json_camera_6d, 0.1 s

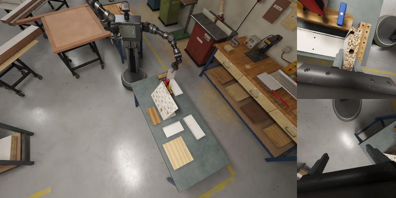R -384 -694 1537, -3 48 88, 100 2 3, 110. L 335 -397 1789, -31 55 77, -39 -82 43, 21. Base. Camera 1575, 4 -48 -88
{"right": {"position": [-0.384, -0.694, 1.537], "rotation": [-0.001, -0.879, 0.476, 0.999, 0.016, 0.031], "gripper": 0.110}, "left": {"position": [0.335, -0.397, 1.789], "rotation": [-0.867, 0.173, -0.468, -0.393, -0.815, 0.426], "gripper": 0.021}, "base": [0.000, 0.000, 0.000]}

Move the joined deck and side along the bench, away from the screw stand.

{"right": {"position": [-0.382, -0.694, 1.536], "rotation": [-0.001, -0.880, 0.475, 0.999, 0.016, 0.032], "gripper": 0.110}, "left": {"position": [0.334, -0.397, 1.789], "rotation": [-0.851, 0.148, -0.504, -0.393, -0.817, 0.422], "gripper": 0.000}, "base": [0.000, 0.000, 0.000]}
